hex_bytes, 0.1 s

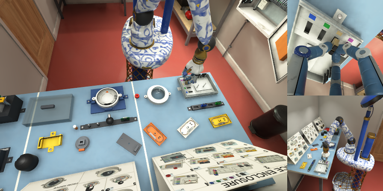R 302 637 537, 0 100 -1, -23 1 97, 4, tips 0 -14 146, 5 6 144, -6 5 143. Base. Camera 1542, 5 84 55, 100 -6 0

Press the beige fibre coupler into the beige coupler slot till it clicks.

80080280B800800800EA0800800800800800800800800800800800800
